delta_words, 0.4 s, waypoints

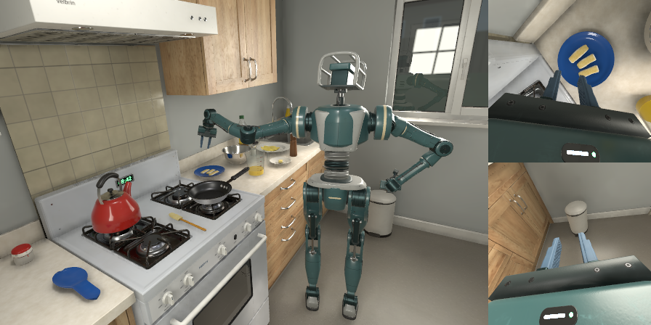R 850 778 1611, 32 42 85, 93 2 -36, 34. L -275 474 1694, -27 96 10, 96 26 14, 33. Base. Camera 1574, -2 33 94, 100 6 0

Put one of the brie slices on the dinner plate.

L right 26 down 45 near 7 tipnear 14 cw 23 tipright 4 B500500500
